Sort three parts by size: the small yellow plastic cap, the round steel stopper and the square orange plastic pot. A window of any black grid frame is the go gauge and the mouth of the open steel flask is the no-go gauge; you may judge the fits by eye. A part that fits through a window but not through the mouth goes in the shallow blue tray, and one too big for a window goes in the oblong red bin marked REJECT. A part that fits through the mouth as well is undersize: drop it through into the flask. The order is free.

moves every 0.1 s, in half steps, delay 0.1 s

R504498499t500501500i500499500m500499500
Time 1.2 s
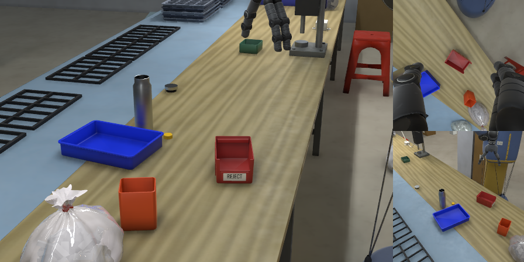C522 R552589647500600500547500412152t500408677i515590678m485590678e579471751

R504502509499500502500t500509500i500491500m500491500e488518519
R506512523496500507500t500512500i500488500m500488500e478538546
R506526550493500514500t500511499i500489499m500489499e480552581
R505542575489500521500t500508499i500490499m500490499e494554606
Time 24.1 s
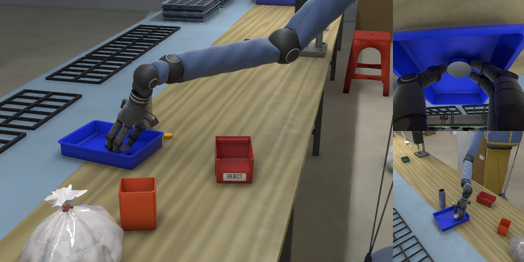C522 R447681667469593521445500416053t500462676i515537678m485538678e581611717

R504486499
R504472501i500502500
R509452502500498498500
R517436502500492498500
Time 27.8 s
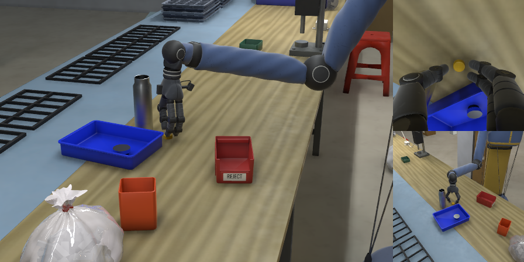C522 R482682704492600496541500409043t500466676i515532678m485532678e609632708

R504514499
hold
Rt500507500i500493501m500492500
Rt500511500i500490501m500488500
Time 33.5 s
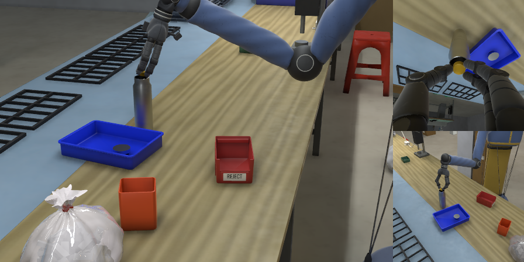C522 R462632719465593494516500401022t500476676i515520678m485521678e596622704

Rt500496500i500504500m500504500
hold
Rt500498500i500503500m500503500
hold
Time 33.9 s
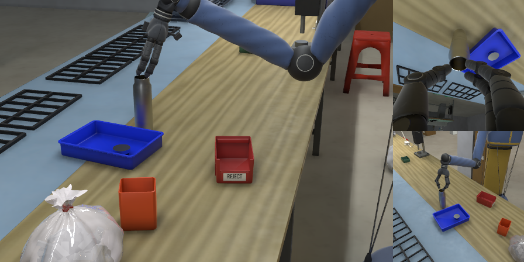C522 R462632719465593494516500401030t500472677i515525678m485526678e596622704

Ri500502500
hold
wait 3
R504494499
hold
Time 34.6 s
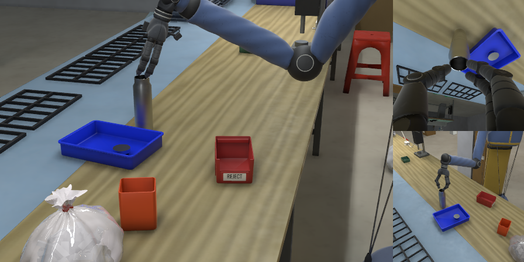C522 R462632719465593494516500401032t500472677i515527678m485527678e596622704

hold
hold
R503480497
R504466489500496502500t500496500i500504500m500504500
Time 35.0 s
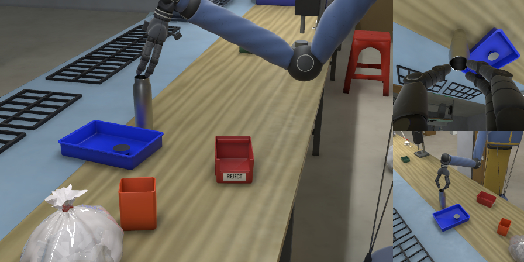C522 R462631719465593494516500401032t500472677i515527678m485527678e596622703

R507464461499486502500t500487500i500513500m500512500
R512474429497476503500t500480500i500520500m500520500
R514482404497468505500t500475500i500525500m500525500e500476420
R514494394497466505500t500474500i500526500m500526500
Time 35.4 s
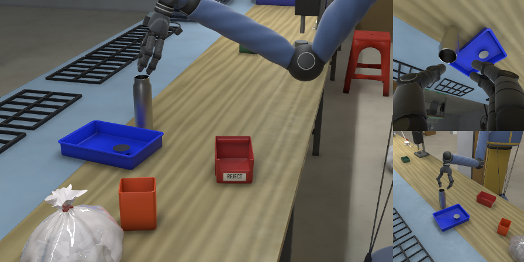C522 R463626706464592487531499405071t500452677i515546678m485546679e595618689

R513500390495466505500t500481500i500520500m500519500
R513504390495464505500m500511499
R511506391495464505500
R511508391497466503500
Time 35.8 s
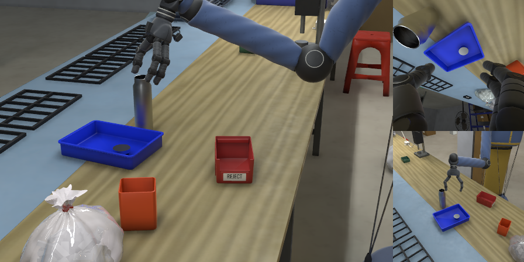C522 R465627682466590474555497416109t500434677i515565678m485565678e598614673

R511510391497468503500
R509510391497468503500
R509512391495468503500
R509512391495470503500
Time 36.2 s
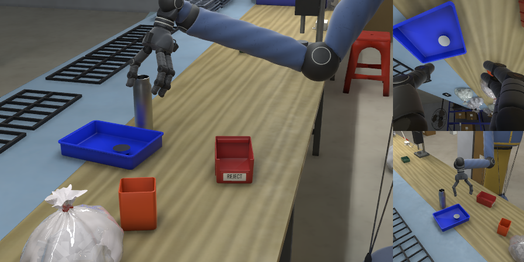C522 R467631659471589464573496432109t500433677i515566678m485565678e599609663

R509514391497470503500
R508516393497470503500
R507516391497470503500
R507516389497472503500
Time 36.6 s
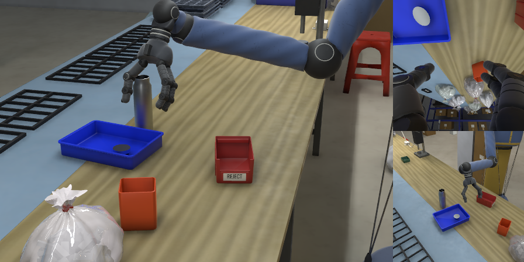C522 R468635635479587456586496450110t500433677i515566678m485565678e599606659

R505516390495472503500
R505518392495472503500
R505518392497474503500
R503520392497474503500
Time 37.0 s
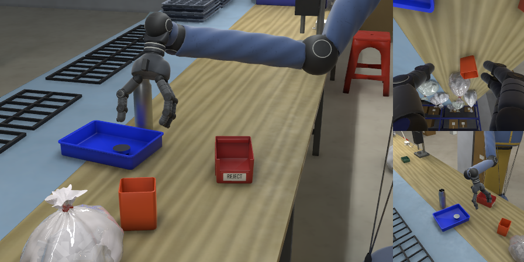C522 R469639614486586451594496466110t500433677i515566678m485565678e596603659

R501518393497474503500
R501520391495476503500
R501522393495478505500
R501522393495478505500
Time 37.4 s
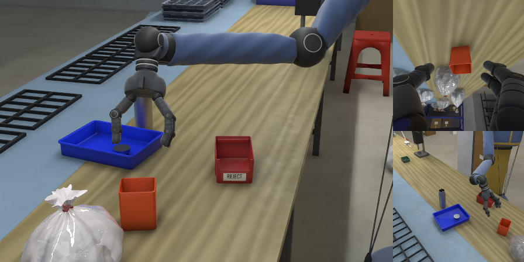C522 R469644591494585448599497485110t500433677i515566678m485565678e588598662

R501522399497478505500
R499518408497482505500
R497514433497488503500
R498508455497492503500
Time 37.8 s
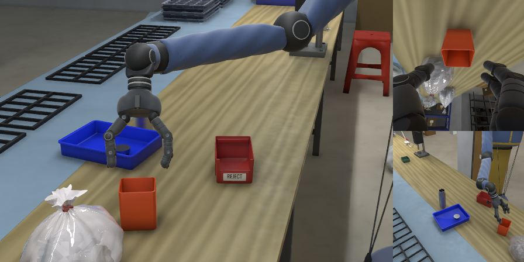C522 R468650568501584446600499501110t500433677i515566678m485566678e575584664

R499502480499496502500
hold
hold
hold
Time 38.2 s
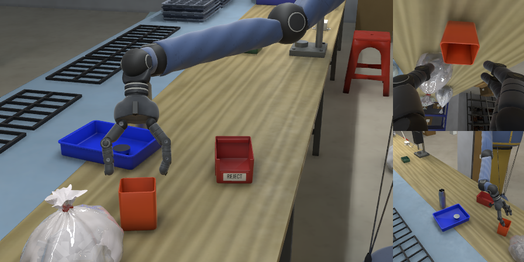C522 R468651566502584446600500503110t500433677i515566678m485566678e573581663

R505506503t500502500i500498500m500498500e496494501
R505520505
R505532505t500501500
R504536507500498502500
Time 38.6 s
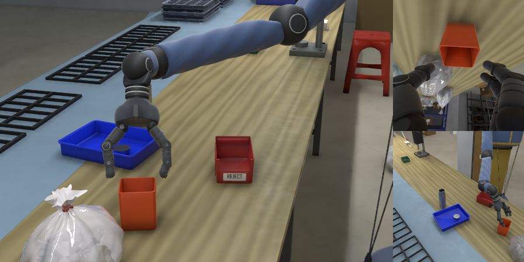C522 R468654566502584446600500503107t500435677i515564678m485564678e574582663

R503536505
R505532503
R504526501
R504522501
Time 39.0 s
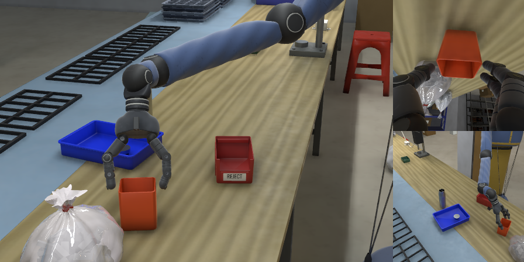C522 R468662567502584446600500504106t500435677i515564678m485564678e572581665

R504510499
hold
hold
Rt500503500i500496500m500495500
Rt500511500i500488500m500488500
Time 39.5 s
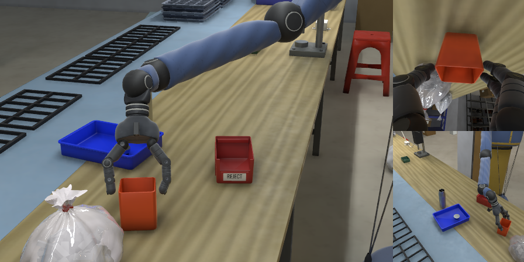C522 R468665567502584446600500504106t500435677i515564678m485564678e572580666

Ri500488500m500488500
Rt500508500i500489500m500495500
Rt500495500i500495500m500495500
Rt500497500i500498500m500497500
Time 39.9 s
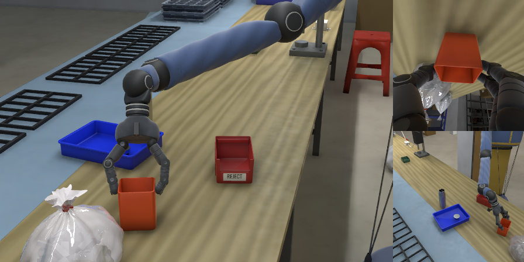C522 R468665567502584446600500504087t500443677i515553678m485554678e572580666

Rt500504500i500496500m500494500
Rt500510500i500492500m500492500
hold
Rt500512499i500489499m500488499
Rt500513499
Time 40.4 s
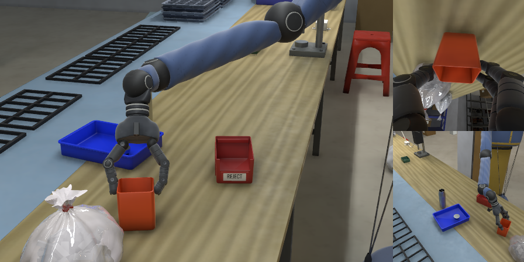C522 R468665567502584446600500504085t500442677i515550678m485550678e572580666

Ri500489499
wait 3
R506494501
R509494502
hold
R506494501
hold
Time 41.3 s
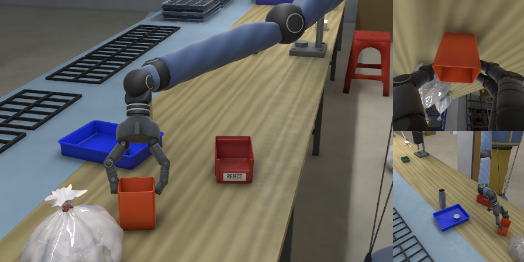C522 R468665567502584446600500504085t500442677i515550678m485550678e572581666

hold
R506478501500504500500
R509460502500508500500
R516448508498516500500
R524440515498526500500e548566501
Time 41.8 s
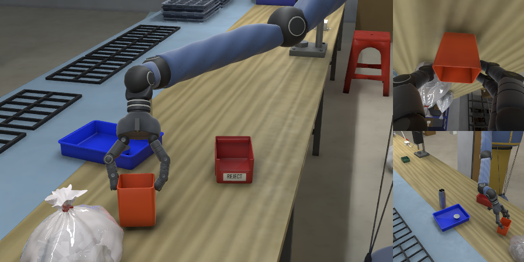C522 R468661567500584446600500501085t500442677i515550678m485550678e575584665

R537440526500532498500e558574509
R546442536500536498500e566576511
R554454545498538499500e579582506
R557462550498538499500e587578504
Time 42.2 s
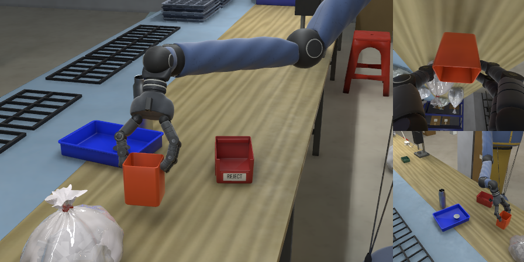C522 R475648575486584448597501474085t500442677i515550678m485550678e595607666

R561468551500538498500e588572506
R562470553500538498500
R562476555500538498500
R563478559500540500500
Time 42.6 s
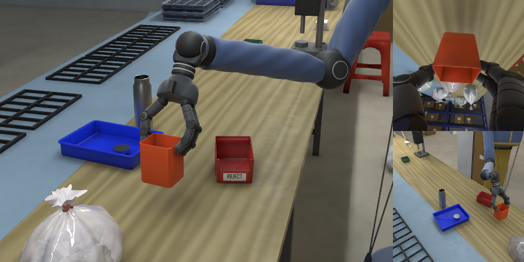C522 R487641586472584453586500448085t500442677i515550678m485550678e614622669

R563480559500540500500
R563484559500538500500
R563486557500538498500
R565490559500538498500
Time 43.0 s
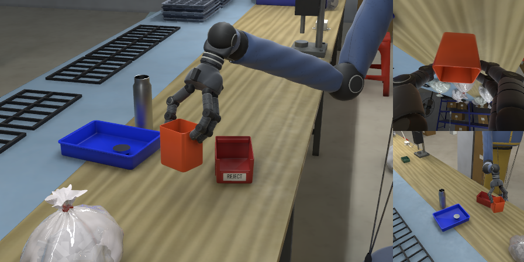C522 R500638599459584463567500426085t500442677i515550678m485550678e626634684

R565490559500538498500
R566494561500540500500
R566494561500540500500
R564498563500538498500
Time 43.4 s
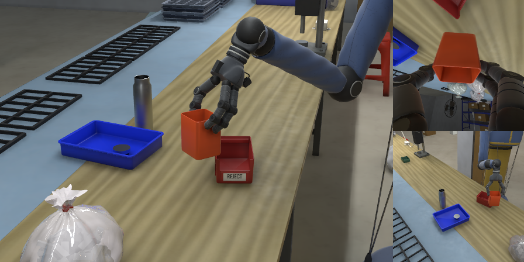C522 R513635612450583477543500410085t500442677i515550678m485550678e626640708

R564498561500538498500e481500601
R566502561500538498500e472492601
R563506559501538498500
R559510558501536498500
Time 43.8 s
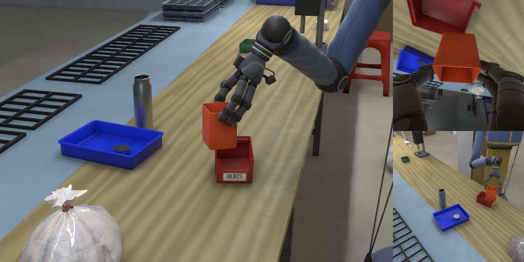C522 R526635626445583491516500401085t500442677i515550678m485550678e621639731

R548510546500530498500
R534510531500522498500
R518506516501512498500
hold
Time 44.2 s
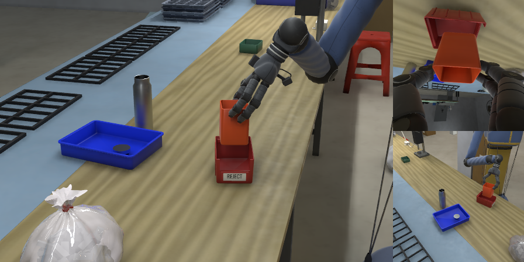C522 R535638635445583502496499400085t500442677i515550678m485550678e617636741

R502498501
hold
hold
hold
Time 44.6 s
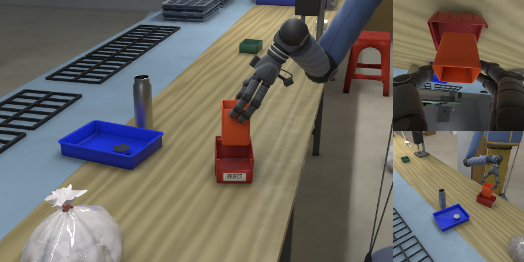C522 R535638635445584502495500400085t500442677i515550678m485550678e618636740

hold
R501500498
hold
hold
hold
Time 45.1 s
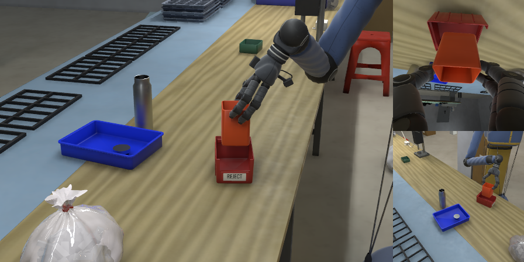C522 R535638635445584502495500400085t500442677i515550678m485550678e618636740

R500510502500498500500
R499524504500496500500
R501544504
R502558501500498500500
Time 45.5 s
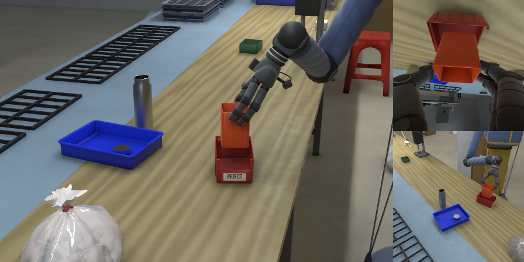C522 R534642636445584501497500400085t500442677i515550678m485550678e619637743

R500566502
R502566500
R502556500
R502542500
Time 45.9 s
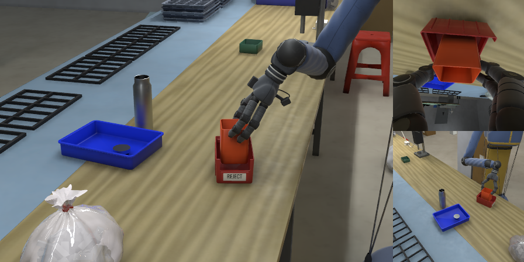C522 R534657636445584502497500400085t500442677i515550678m485550678e617634750

R503528497
R504522499
hold
R504502499
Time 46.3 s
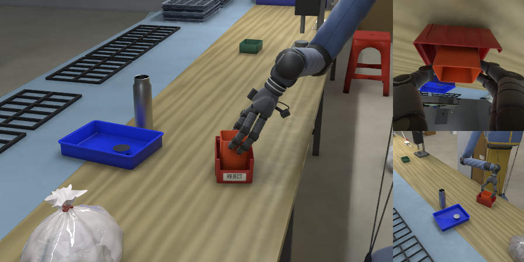C522 R534663636445584502497500400085t500443677i515550678m485550678e616633752

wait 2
Rt500509500i500492499m500491499
Rt500503500i500497500m500497500
Rt500499500i500501500m500501500
Rt500498500i500502500m500502500
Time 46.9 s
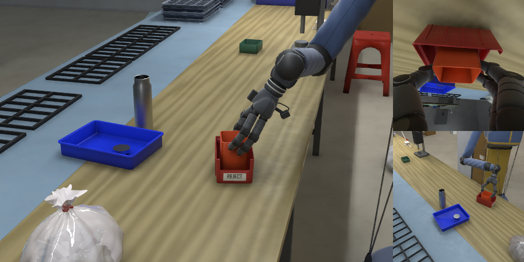C522 R534663636445584502498500400086t500442676i515550678m485550678e616633752

Rt500497500i500503500m500503500
Rt500496500i500504500m500504500
Rt500494500i500510500m500509500
Rt500498500
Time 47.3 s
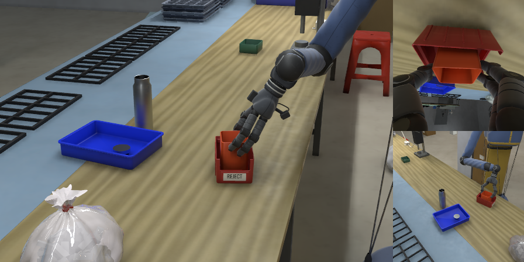C522 R535663636446584501498500400092t500439676i515553678m485553678e616634752

hold
Ri500502500
R502494500t500501500
R502482500
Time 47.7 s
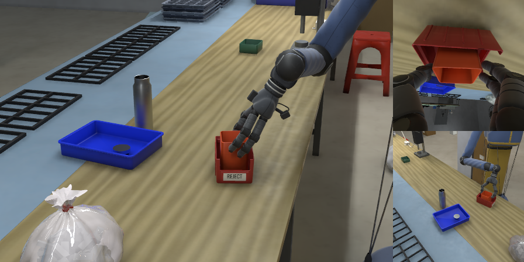C522 R535663636446584501498500400102t500436676i515561678m485561678e617634752

R502464500
R502438500
R502416500t500496500i500504500m500505500
R504406499t500494500i500507500m500507500
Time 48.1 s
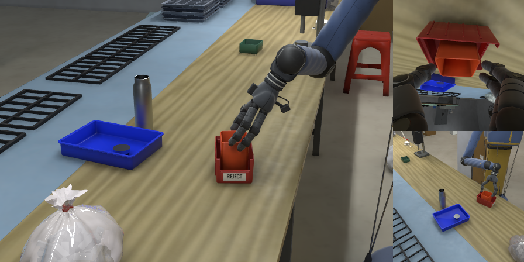C522 R534656636446584501498500400102t500437676i515562678m485561678e618635749

R504410499
R504428499t500497500
R502450500
R502474500
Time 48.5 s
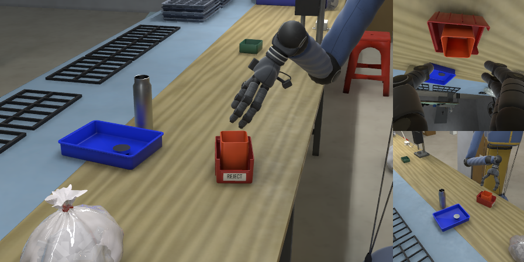C522 R535639636446584501498499400114t500431676i515568678m485567678e621638740

hold
hold
hold
hold
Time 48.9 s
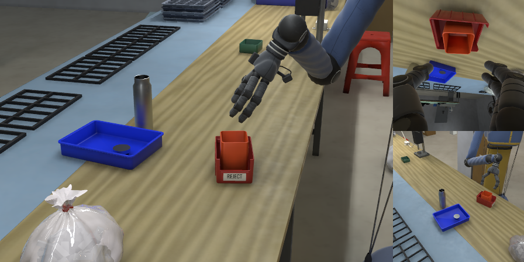C522 R535636636446584501498500400114t500431676i515568678m485567678e620638739

hold
hold
hold
hold
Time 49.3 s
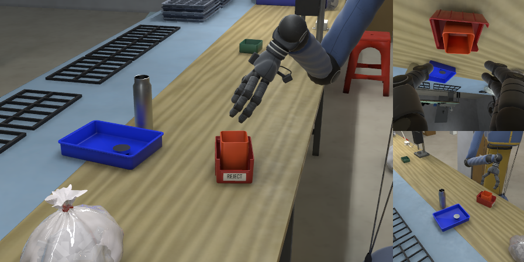C522 R535636636446584501498500400114t500431676i515568678m485567678e620638739

hold
hold
hold
hold
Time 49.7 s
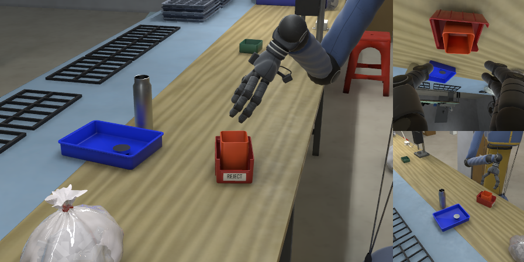C522 R535636636446584501498500400114t500431676i515568678m485567678e620638739

done
